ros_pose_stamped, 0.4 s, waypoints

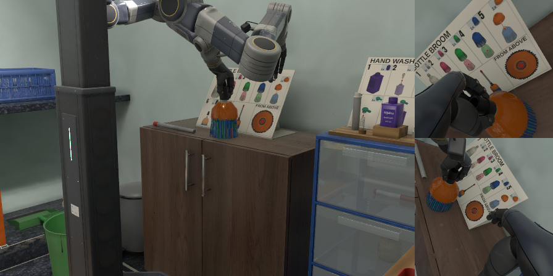R 430 -277 246, 0 0 -100, 77 63 0, 96, tips 15 -22 118, 21 115 118, 4 116 120, -12 116 116, -28 110 98. L 472 -37 170, 2 4 -100, -99 -12 -3, 27, tips 15 -27 124, 22 -68 125, 4 -69 125, -13 -62 122, -28 -64 109. Base. Camera -756 -1115 344, 71 68 -21, 69 -72 0
right_pose: {position: {x: 0.4303, y: -0.2768, z: 0.2458}, orientation: {x: -0.428, y: -0.904, z: 0.000, w: 0.001}}
right_gripper: {position: 0.0960}
right_thumb: {thumb_x: 0.0146, thumb_y: -0.0216, thumb_z: 0.1178}
right_index: {index_x: 0.0213, index_y: 0.1152, index_z: 0.1184}
right_middle: {middle_x: 0.0042, middle_y: 0.1160, middle_z: 0.1196}
right_ring: {ring_x: -0.0123, ring_y: 0.1162, ring_z: 0.1161}
right_little: {little_x: -0.0276, little_y: 0.1103, little_z: 0.0980}
left_pose: {position: {x: 0.4717, y: -0.0371, z: 0.1701}, orientation: {x: -0.749, y: 0.662, z: 0.007, w: 0.024}}
left_gripper: {position: 0.0266}
left_thumb: {thumb_x: 0.0151, thumb_y: -0.0271, thumb_z: 0.1241}
left_index: {index_x: 0.0216, index_y: -0.0682, index_z: 0.1254}
left_middle: {middle_x: 0.0044, middle_y: -0.0692, middle_z: 0.1254}
left_ring: {ring_x: -0.0125, ring_y: -0.0615, ring_z: 0.1218}
left_little: {little_x: -0.0280, little_y: -0.0638, little_z: 0.1091}
base: {forward: 0.0000, left: 0.0000, turn_left: 0.000}

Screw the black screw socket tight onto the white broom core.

right_pose: {position: {x: 0.4309, y: -0.2766, z: 0.2453}, orientation: {x: -0.428, y: -0.904, z: 0.000, w: 0.001}}
right_thumb: {thumb_x: 0.0146, thumb_y: -0.0217, thumb_z: 0.1178}
right_middle: {middle_x: 0.0042, middle_y: 0.1160, middle_z: 0.1195}
right_ring: {ring_x: -0.0122, ring_y: 0.1162, ring_z: 0.1160}
right_little: {little_x: -0.0284, little_y: 0.1131, little_z: 0.0956}
left_pose: {position: {x: 0.4691, y: -0.0322, z: 0.1644}, orientation: {x: -0.435, y: 0.900, z: 0.017, w: 0.017}}
left_gripper: {position: 0.0120}
left_thumb: {thumb_x: 0.0195, thumb_y: -0.0644, thumb_z: 0.1079}
left_index: {index_x: 0.0202, index_y: -0.0440, index_z: 0.1170}
left_middle: {middle_x: 0.0045, middle_y: -0.0540, middle_z: 0.1201}
left_little: {little_x: -0.0279, little_y: -0.0646, little_z: 0.1091}
base: {forward: 0.0001, left: 0.0000, turn_left: 0.000}
